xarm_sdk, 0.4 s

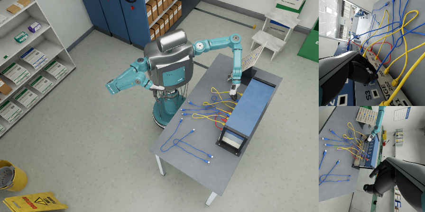R 474 -200 1242, 65 0 -76, 1 100 0, 14, tips 16 26 124, 15 68 125, 6 43 74. L 481 412 936, 40 28 -88, -59 81 -1, 0, tips 17 -42 124, 20 -58 125, 6 -44 68. Base. Camera 1287 -369 2526, -52 9 -85, 31 95 -9
right.set_servo_cartesian([473.5, -199.8, 1242.1, 179.8, 40.7, 179.4])
right.set_gripper_position(128)
right.move_thumb(15.6, 26.1, 124.3)
right.move_index(14.9, 67.9, 125.0)
right.move_middle(6.3, 43.1, 74.0)
left.set_servo_cartesian([481.0, 411.6, 935.6, -179.2, 28.9, -143.5])
left.set_gripper_position(0)
left.move_thumb(17.4, -41.6, 123.7)
left.move_index(20.3, -57.6, 125.4)
left.move_middle(6.3, -43.7, 68.5)
base.move(0.0, 0.0, 0.0)

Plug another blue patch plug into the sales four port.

right.set_servo_cartesian([473.3, -199.9, 1242.1, 179.8, 40.7, 179.4])
right.set_gripper_position(126)
right.move_thumb(15.5, 26.2, 124.3)
right.move_index(14.7, 67.5, 125.0)
right.move_middle(6.3, 43.2, 74.3)
left.set_servo_cartesian([488.2, 416.0, 935.2, -179.2, 28.7, -143.7])
left.move_thumb(17.4, -60.6, 115.3)
left.move_index(19.8, -38.8, 117.3)
left.move_middle(6.3, -43.7, 64.5)
base.move(-0.2, -0.2, 0.0)
